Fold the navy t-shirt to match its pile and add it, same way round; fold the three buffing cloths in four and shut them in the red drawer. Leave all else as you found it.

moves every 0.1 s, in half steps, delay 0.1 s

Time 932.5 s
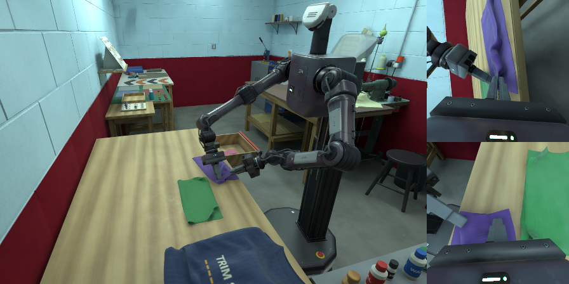C525 R506664495526580445412496452000e545577567 L521659502412546513545589493003e609596430

L510498484499508497500
L508498490
L505498498500502500500
hold
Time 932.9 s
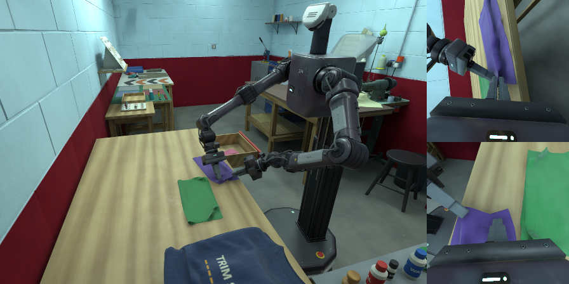C525 R506664495526580445412496452000e545577567 L522659498414547518546588490003e611591425

hold
R506492507 L504498501
R504482512
R502466522
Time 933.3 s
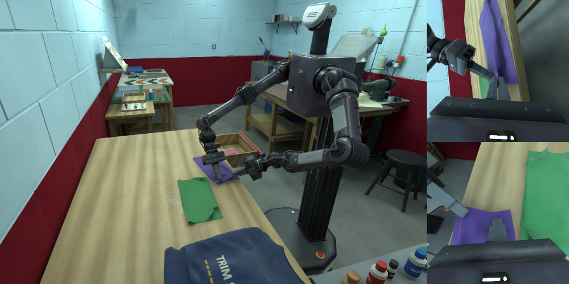C525 R506663495526580446412497452000e545579570 L522659498414547518546588490003e611591425

R506454530
R508454541496504499500
R510460548494508498500
R515468559494508498500e512524590
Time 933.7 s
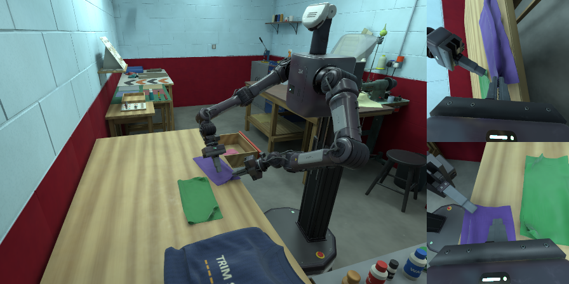C525 R506655501525579445411496454000e544585586 L523659498414547518546588490003e611591425

R520472567494510498500e516522595
R525478571492512497500e524520596
R530484569491510497500
R529492560489510494500
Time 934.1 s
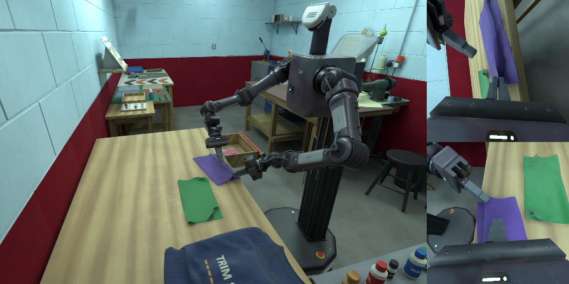C525 R510650515521577439408495462000e548591608 L523659498414547518546588490003e611591425

R528500551487510489500e531512560
R524508539485508488500e524502549
R521516529487508489500e522504534
R517514519491506490500
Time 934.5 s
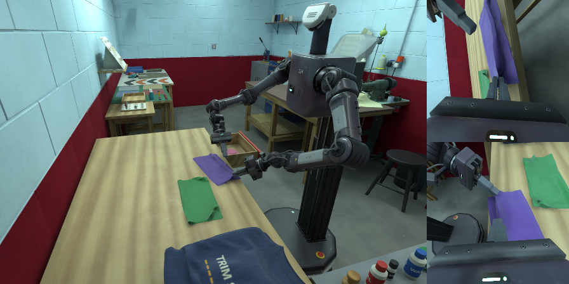C525 R516650526521569431405498469000e556593623 L523659498414547518546588490003e611591425

R511510510494504493500
R507504505
R503502503498500499500
hold
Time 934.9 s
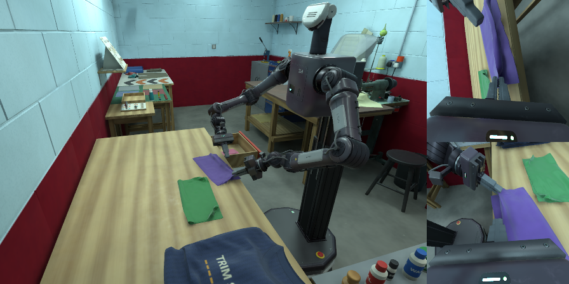C525 R518652529522565427404502472000e559595626 L523659498414547518546588490003e611591425

hold
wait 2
R504498499
R504496499
hold
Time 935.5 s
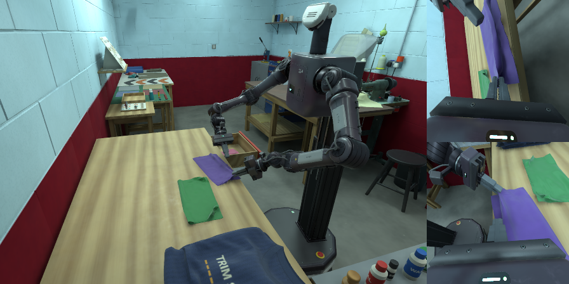C525 R518652529523564427404502472000e559595626 L523659498414547518546588490003e611591425

hold
hold
L502498501499500497500
L502498501498500493500
L500496500498500489500
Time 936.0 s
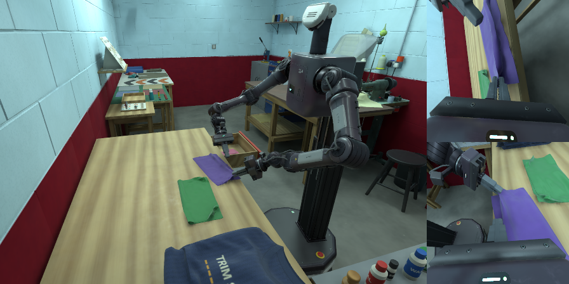C525 R518652529523564427404502472000e559595626 L523659498414548518547588490003e611590425

L500496500496500482500
L499496502494500475500
L499496502495500468500
L501494503493502466500
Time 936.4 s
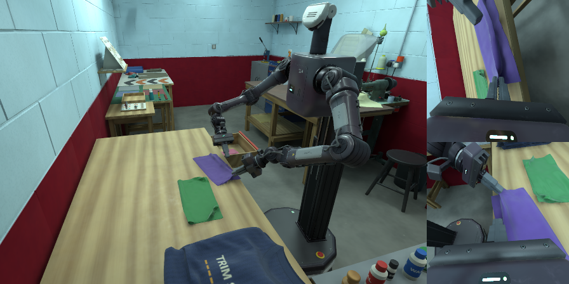C525 R518652529523564427404502472000e559595626 L522658498421559516558580488003e610587423

L502494501492502465500e470484495
L503496499492500465500
L503498499492500465500
L503498499492500463500
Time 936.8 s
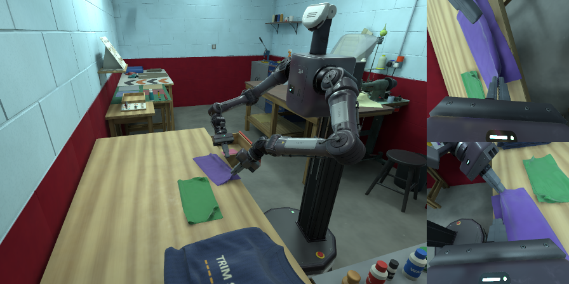C525 R518652529523564427404502472000e559595626 L522657498439578513577562484003e604584422

L503500499492500463500
L503500499492500463500
L504500501492502463500
L503498503492502463500e420494549
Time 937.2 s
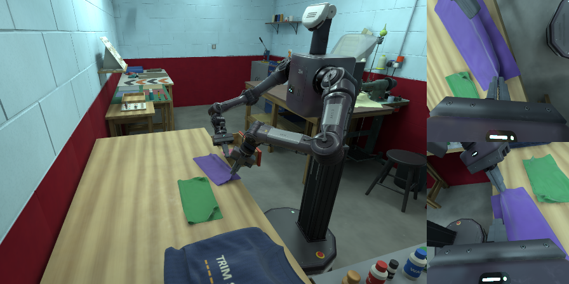C525 R518652529523564427404502472000e559595626 L521657498461592508590539481003e593589430

L503498503492500463500e413474545
L503498503492500463500e408446536
L504498501492500463500e408424535
L501496498492500465500e415416539
